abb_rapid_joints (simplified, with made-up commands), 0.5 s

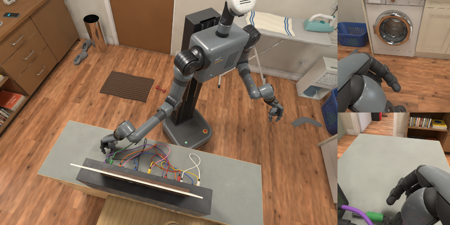R joints -1 6 71 96 -22 -68 89, 132 -757 47, 39 -36 -85, -81 -57 -13, 10, tips 17 28 124, 25 65 125, 6 44 75, -13 40 67. L joints -13 25 -26 126 -19 -80 115, 482 239 87, 48 -30 -83, -35 -93 14, 12, tips 17 -27 123, 25 -66 125, 6 -44 75, -13 -40 67. Torso joints 717. Base. Camera 594 -684 1076, -43 31 -85, 52 85 5
T_ROB_R: MoveAbsJ [-0.5,5.7,70.8,96.0,-21.8,-67.9,89.3], v10, fine, tool0;
T_ROB_R: g_MoveTo 9.8;
T_ROB_R: Set_thumb [16.9,27.9,123.8];
T_ROB_R: Set_index [25.1,64.8,124.7];
T_ROB_R: Set_middle [5.6,43.5,74.9];
T_ROB_R: Set_ring [-13.1,40.1,66.8];
T_ROB_L: MoveAbsJ [-12.6,25.1,-26.4,125.5,-19.2,-80.4,114.7], v10, fine, tool0;
T_ROB_L: g_MoveTo 11.8;
T_ROB_L: Set_thumb [17.2,-26.6,123.2];
T_ROB_L: Set_index [25.2,-66.1,124.6];
T_ROB_L: Set_middle [5.6,-43.8,74.6];
T_ROB_L: Set_ring [-13.1,-40.2,66.8];
Set_torso [716.7];
Set_base [0.0,0.0,0.0];

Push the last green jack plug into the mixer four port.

T_ROB_R: MoveAbsJ [0.1,6.5,70.6,93.4,-22.6,-66.5,90.5], v30, fine, tool0;
T_ROB_R: g_MoveTo 4.7;
T_ROB_R: Set_thumb [16.9,31.4,123.3];
T_ROB_R: Set_index [25.1,62.3,124.2];
T_ROB_R: Set_middle [5.6,43.6,74.6];
T_ROB_R: Set_ring [-13.3,40.4,66.1];
T_ROB_L: Set_thumb [16.7,-26.0,123.1];
T_ROB_L: Set_index [25.3,-66.0,124.6];
T_ROB_L: Set_middle [5.6,-43.7,73.9];
T_ROB_L: Set_ring [-13.3,-39.8,66.6];
